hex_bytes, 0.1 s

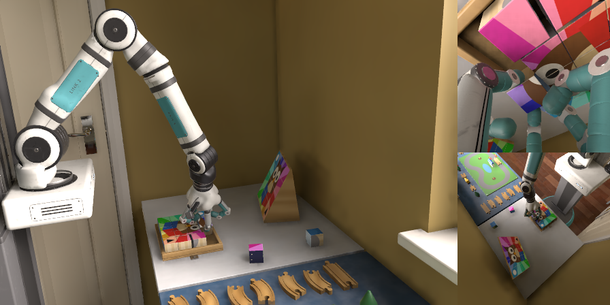R -112 570 1257, -7 92 38, -24 -38 89, 37, tips 0 -31 147, 26 -8 108, 13 20 146, -13 20 147, -25 -8 108. Base. Camera 631, -2 27 96, 100 6 0

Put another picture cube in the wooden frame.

806806826800800800DCD800800800800800800800800800800800800800800800800800800
